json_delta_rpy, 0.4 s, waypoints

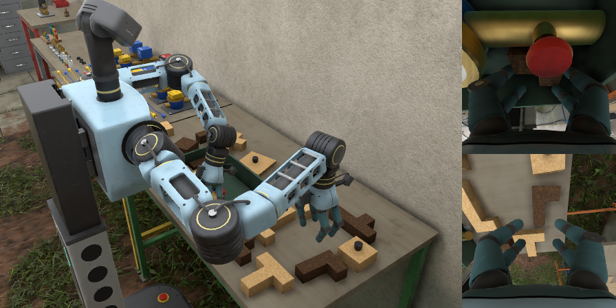R 359 -478 962, 0 0 -100, -9 -100 0, 46, tips 19 -31 131, 19 31 131, -19 31 131, -19 -31 131. L 232 -120 858, -41 -6 -91, 0 -100 7, 70, tips 19 43 131, 19 -44 131, -19 -30 131, -19 30 131. Base. Camera -222 -1021 1660, 45 72 -53, 84 -55 -3

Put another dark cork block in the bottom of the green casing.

{"right": {"position": {"x": 0.2, "y": 0.7, "z": -0.1}, "rotation": {"roll": -0.3, "pitch": 0.1, "yaw": 0.5}, "grip": 0.42, "thumb": {"thumb_x": 0.0, "thumb_y": -0.2, "thumb_z": 0.0}, "index": {"index_x": 0.0, "index_y": 0.2, "index_z": 0.6}, "middle": {"middle_x": 0.0, "middle_y": 0.0, "middle_z": 0.5}, "ring": {"ring_x": 0.0, "ring_y": -0.7, "ring_z": 0.2}}, "left": {"position": {"x": 0.7, "y": 0.2, "z": 0.8}, "rotation": {"roll": -0.2, "pitch": 0.8, "yaw": -0.2}, "grip": 0.92, "thumb": {"thumb_x": 0.0, "thumb_y": 15.6, "thumb_z": -0.8}, "index": {"index_x": 0.0, "index_y": -11.8, "index_z": -0.7}, "middle": {"middle_x": 0.0, "middle_y": -19.5, "middle_z": 0.6}, "ring": {"ring_x": 0.0, "ring_y": 19.5, "ring_z": 0.6}}, "base": {"forward": 0.6, "left": 0.5, "turn_left": 0.0}}
